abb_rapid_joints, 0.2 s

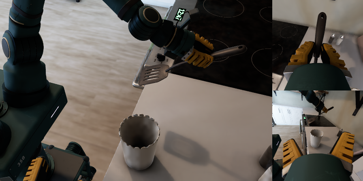R joints 31 10 3 117 66 83 29, 462 -225 280, 28 96 -7, 92 -25 30, 87. L joints -31 19 -25 106 75 -23 97, 670 201 293, 87 19 -46, 16 -98 -10, 15. Torso joints 100. Camera 678 -423 798, -22 64 -74, 95 33 0
T_ROB_R: MoveAbsJ [30.6,9.9,3.3,116.8,65.5,83.1,29.2], vmax, fine, tool0;
T_ROB_R: g_MoveTo 87.0;
T_ROB_L: MoveAbsJ [-30.9,19.3,-24.8,105.8,75.4,-23.4,97.1], vmax, fine, tool0;
T_ROB_L: g_MoveTo 15.0;
Set_torso [100.1];

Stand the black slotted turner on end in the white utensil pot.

T_ROB_L: MoveAbsJ [-36.1,18.4,-22.0,108.0,68.1,-36.1,107.8], vmax, fine, tool0;
T_ROB_L: g_MoveTo 7.6;
